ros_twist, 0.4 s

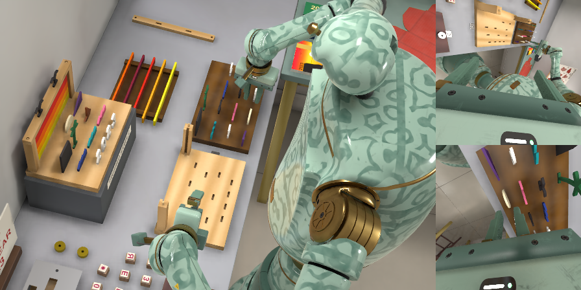R 217 -418 91, 0 0 -100, 97 -24 0, 22. L 314 141 299, -9 -76 -64, -7 -63 77, 110. Base. Camera 269 944 1628, 1 -61 -80, -99 -13 9

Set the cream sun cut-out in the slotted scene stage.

right_twist: {linear: {x: -0.005, y: 0.009, z: -0.139}, angular: {x: -0.01, y: -0.01, z: 0.28}}
right_gripper: {position: 0.022}
left_twist: {linear: {x: 0.000, y: 0.000, z: 0.000}, angular: {x: 0.00, y: 0.00, z: 0.00}}
left_gripper: {position: 0.110}
cmd_vel: {linear: {x: 0.000, y: 0.000}, angular: {z: 0.000}}
